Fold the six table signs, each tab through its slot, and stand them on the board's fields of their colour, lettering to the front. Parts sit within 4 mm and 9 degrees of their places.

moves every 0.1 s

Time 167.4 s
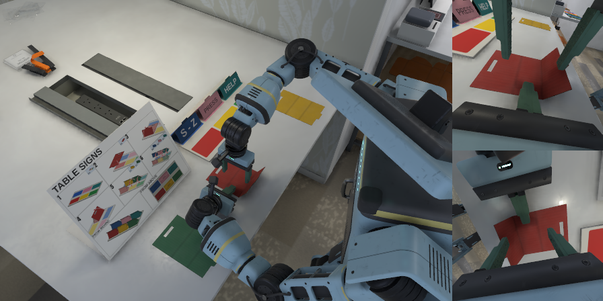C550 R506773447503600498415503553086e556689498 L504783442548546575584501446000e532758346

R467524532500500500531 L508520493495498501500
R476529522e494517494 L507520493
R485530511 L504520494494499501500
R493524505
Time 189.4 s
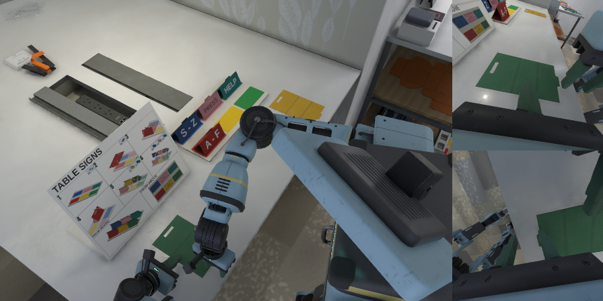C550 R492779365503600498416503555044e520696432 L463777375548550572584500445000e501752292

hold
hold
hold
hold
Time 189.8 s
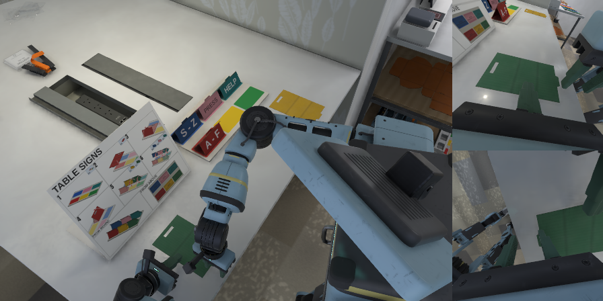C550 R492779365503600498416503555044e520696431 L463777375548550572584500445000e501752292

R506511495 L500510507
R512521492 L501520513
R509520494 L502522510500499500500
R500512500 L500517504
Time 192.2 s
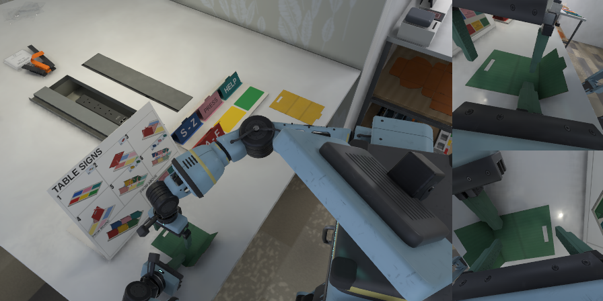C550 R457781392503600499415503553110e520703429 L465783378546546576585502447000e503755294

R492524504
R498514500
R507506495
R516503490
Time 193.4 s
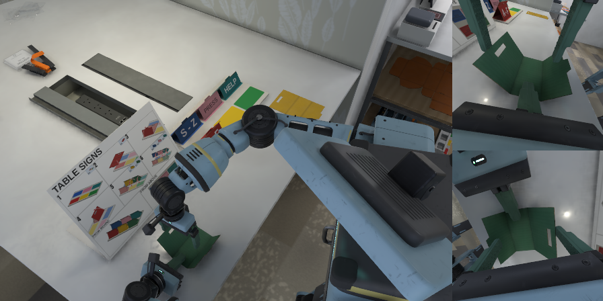C550 R467770386509599494416511553110e521698434 L465783378546546576585502447000e503754294

R523492487498502496500 L503515497
R517508495500504500500 L502513497
R508510500 L502512498
L501512498496500501500
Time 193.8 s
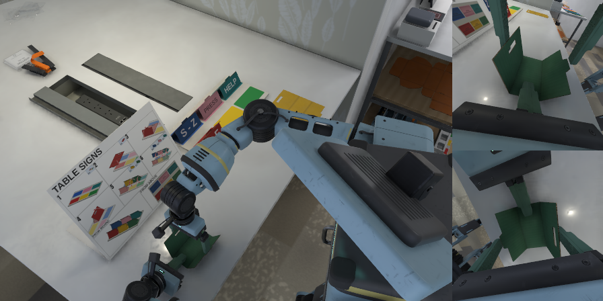C550 R473771384509599494418511556110e522697438 L465783378546547575585501447000e504755293

R500501500
hold
hold
hold
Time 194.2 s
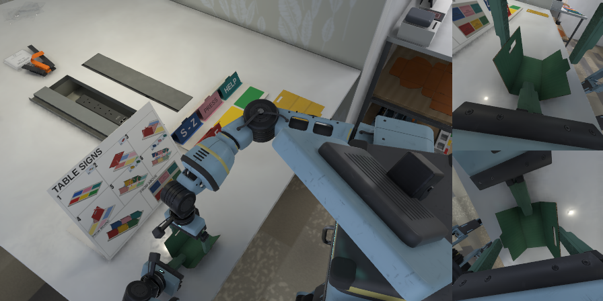C550 R473771384509599494418511556110e523696438 L465783378546548575585502447000e504755293

hold
hold
hold
hold
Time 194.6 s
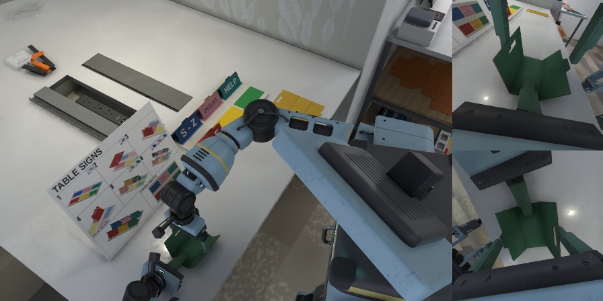C550 R473771384510599494418512556110e523696438 L465783378546548575585502447000e504755293

hold
hold
hold
hold
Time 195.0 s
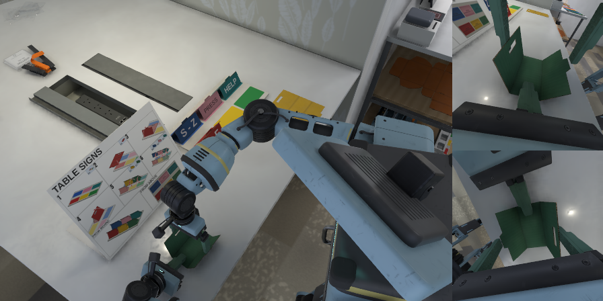C550 R473771384510599494418512556110e523696438 L465783378546548575585502447000e504755293

hold
hold
hold
hold
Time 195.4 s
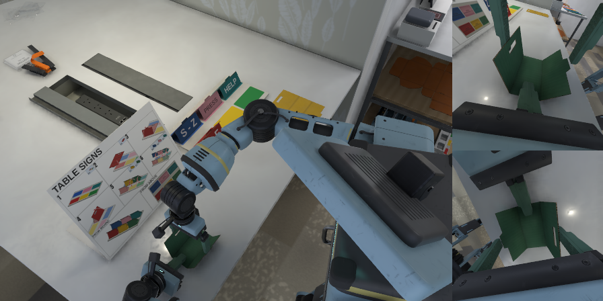C550 R473771384510599494418512556110e523697438 L465783378546548575585502447000e504755293

hold
hold
hold
hold
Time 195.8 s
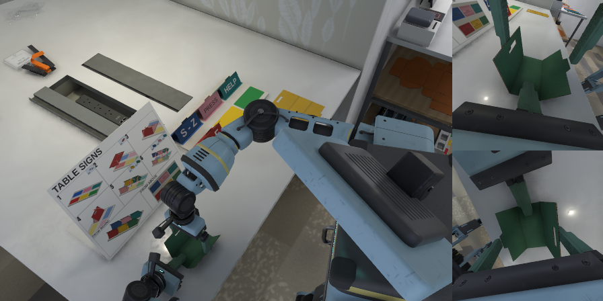C550 R473771384510599494418512556110e523697438 L465783378546548575585502447000e504755293

hold
hold
hold
hold
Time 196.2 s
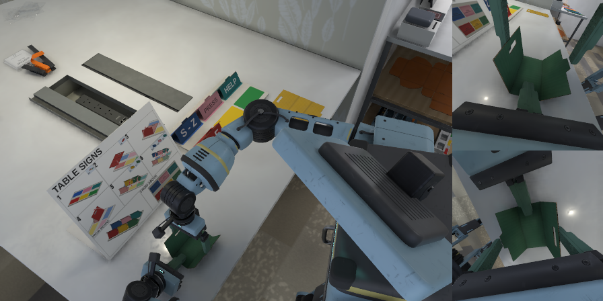C550 R473771384510599494418512556110e523697438 L465783378546548575585502447000e504755293

hold
hold
hold
hold
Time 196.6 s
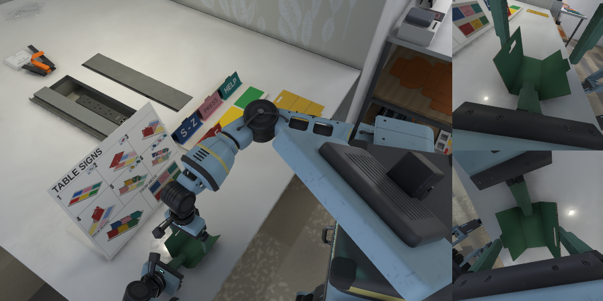C550 R473771384510599494418512556110e523697438 L465783378546548575585502447000e504755293

hold
hold
hold
hold
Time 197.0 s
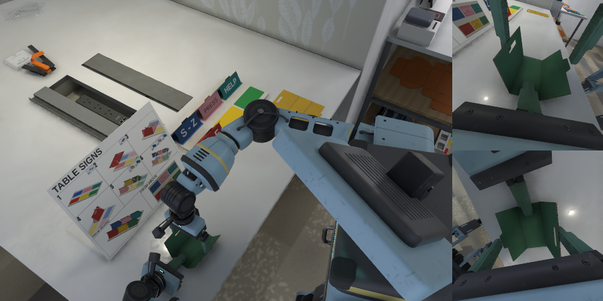C550 R473771384510599493418512556110e523697438 L465783378546548575585502447000e504755293

hold
R514505502499501499500 L501512498497502500500
R529509506499502499500 L501512498497505500500
R534513512503501502500 L501512498
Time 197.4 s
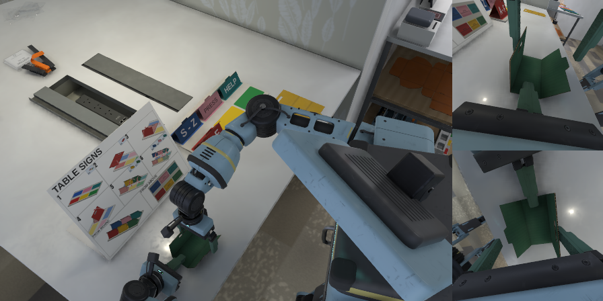C550 R481774386509599493419511557110e525696443 L465783378549547573583502444000e502753295

R527516515506501507460e510491520
R508509515509501512460
R490504513510500514460
R482502512511500514460
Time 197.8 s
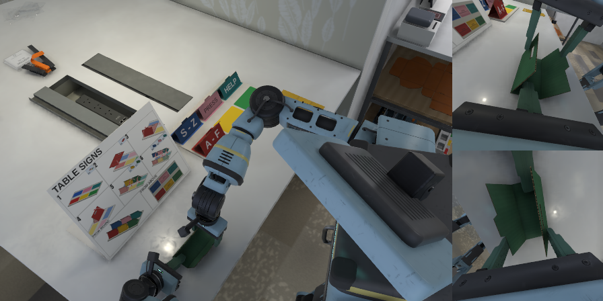C550 R483777392490599507419488557068e527692448 L465783378549548573582502443000e502753295

R482501512511500515460
R488500508511500515467
R495500502511500515500
R498500500511500516500
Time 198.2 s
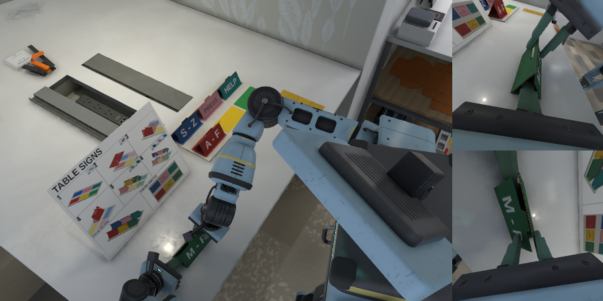C550 R479777394468592523425461553028e525689444 L465783378549548573582502443000e502753295

R499500499510500515500e493495484
R500501499506500509500
hold
R500502500
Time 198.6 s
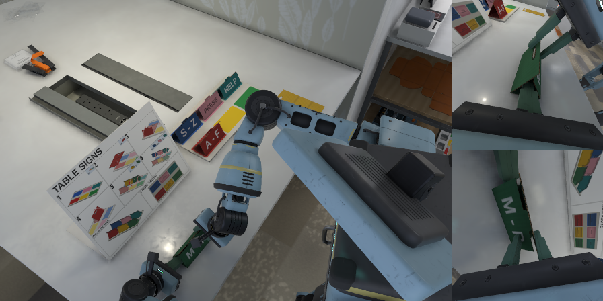C550 R479777394458586529430449550028e523688439 L465783378549548573582502443000e502753295

R501501499500500499489
hold
R500500500
hold
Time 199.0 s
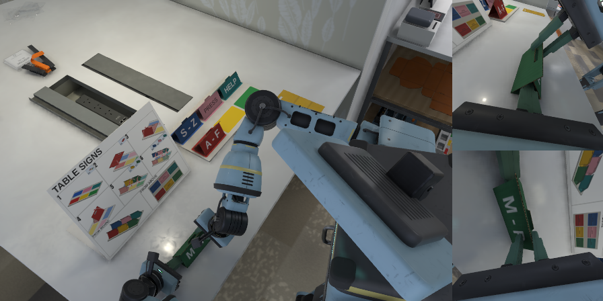C550 R480777394459586529429450550019e523688439 L465783378549547573582502443000e502753295

hold
R499496500500500500503
R499492501500500500494 L501511497
R499490501 L499504494
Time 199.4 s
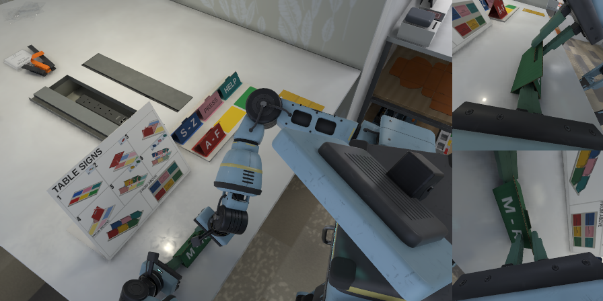C550 R480774394459586529430449550013e524687440 L465783377549548573582501443000e502753295

R498491501 L497498492
R498494500 L497497494
L499497498
R501501500
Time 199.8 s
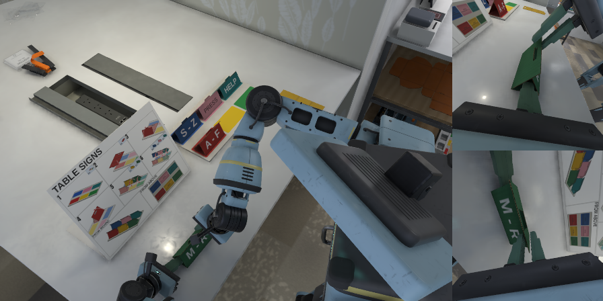C550 R479772394459586529430449550013e524685440 L464782375549550572582500443000e501753293

R501502500500500500487
hold
hold
hold
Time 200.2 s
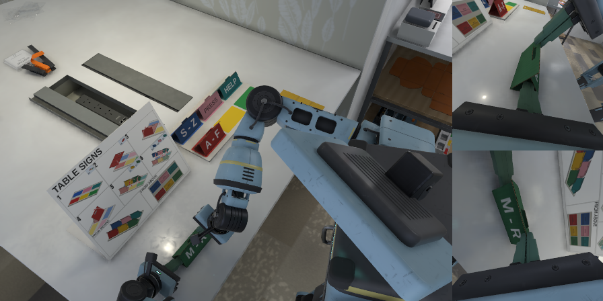C550 R479772394458586529430449550001e524685440 L464782375549550572582500443000e501753293

R500501500 L499501498
R500498500 L493499490
R500493500 L487494481
R500483500500498500500 L483488475
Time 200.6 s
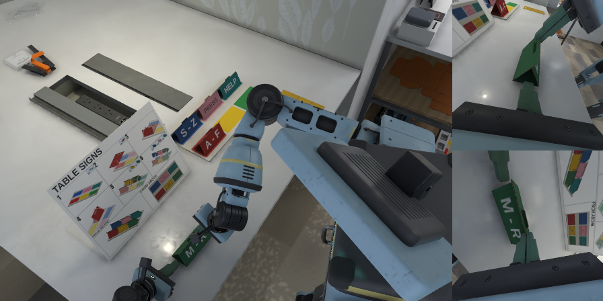C550 R479769394458586529430449549001e524684441 L460780370549550572583500444000e500752291

R500474499500495500500 L485484478
R500463499500492500500e510473508 L496488496500496500500
R499457503500491500500e514469512 L508496516500492500500
R495462516500491499500e519475522 L514500526500490500500
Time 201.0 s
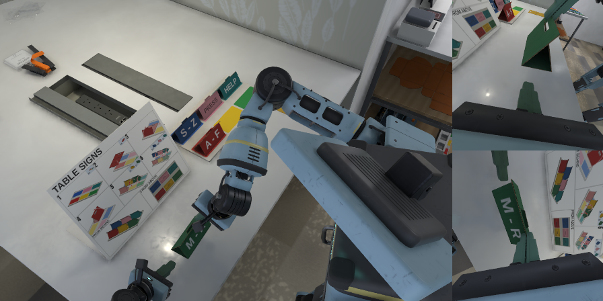C550 R479753395455586524424449541001e529673445 L460775370543550575587501450000e500752288

R490473531500491499500e524485531 L514500527500489500500
R487486541500490500500e526495535 L513500527500489499500
R486496545500490500500e526501534 L513500527500490500500
R486503547500491500500e524506532 L514501526500490500500
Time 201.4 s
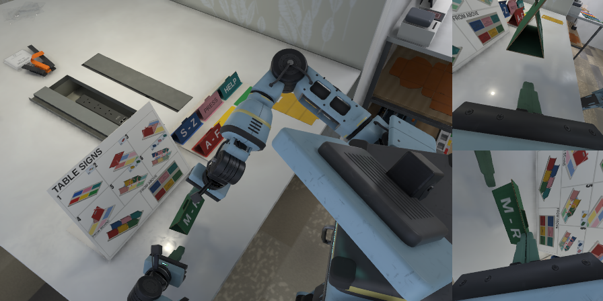C550 R473748413452586517419449529001e540670459 L465775382531550581593501464000e507758289

R485502547500491500500 L513500526500489500500
R486502546500490500500 L514500526500490500500
R486501546500490500500 L513498525500490500500
R489503539501492500500 L511500521500491500500
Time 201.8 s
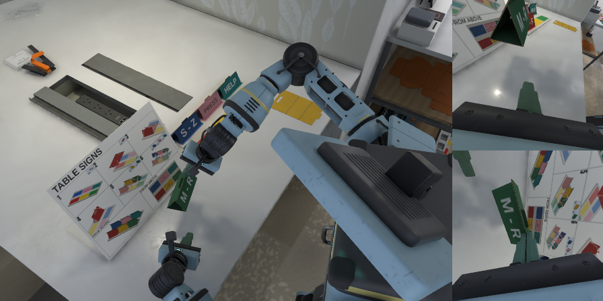C550 R467748432450586510416449518001e550673471 L471775393518550585598500479000e513763292

R491502530500494500500 L509501516500493500500
R494501516 L504500508
hold
hold
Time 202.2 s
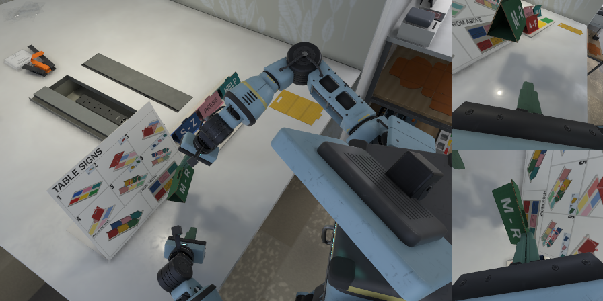C550 R465749438450586508415449514001e553675474 L473774396514550585599501484000e515765293

R500500499501500500500
hold
hold
hold
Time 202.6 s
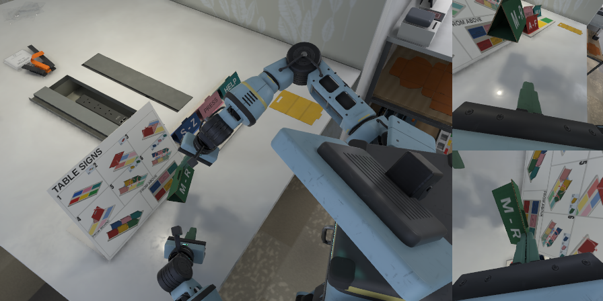C550 R465749438450586509415449514001e553675474 L473775396514550585599501484000e515765293

hold
R499499499
hold
hold
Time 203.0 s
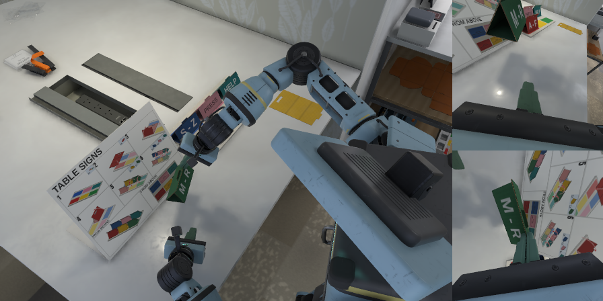C550 R465748438450586509415449514001e553675473 L473775396514550585599500483000e515765293

hold
hold
B500499499
B500495496
